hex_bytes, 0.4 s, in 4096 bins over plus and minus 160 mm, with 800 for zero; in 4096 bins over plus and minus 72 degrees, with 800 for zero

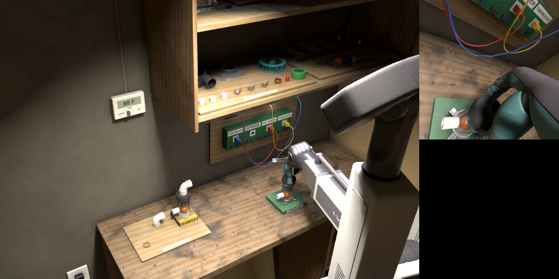R 325 1033 1362, 1 100 -1, 7 1 100, 70, tips 14 5 122, 24 90 123, 7 90 123, -8 31 78, -18 33 70. Base. Camera 1160, 0 53 85, 100 0 0

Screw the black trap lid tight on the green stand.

7FC7F88028027F62D6416800800800800800800800800800800800800800800800800800800
